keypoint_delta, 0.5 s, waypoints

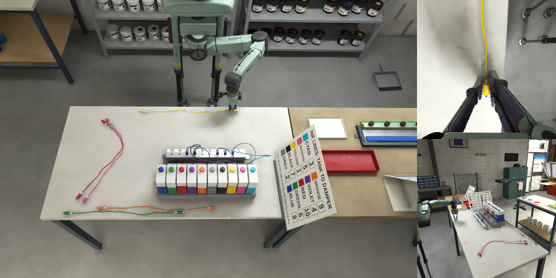R 179 1402 1029, 8 100 -2, 4 2 100, 12. Base. Camera 1434, 2 86 51, 100 -3 0

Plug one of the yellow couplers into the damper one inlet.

R504456512484477431512484392 B500500500
